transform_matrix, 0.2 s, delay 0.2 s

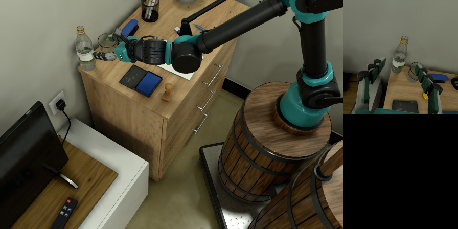R 522 680 947, 65 60 -47, 68 -74 0, 84. Camera -351 695 1864, 50 -18 -85, -23 -97 7
matrix: 0.341 0.676 0.653 0.522 0.319 -0.736 0.597 0.680 0.884 0.004 -0.467 0.947; gripper: 0.084

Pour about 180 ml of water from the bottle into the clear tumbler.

done
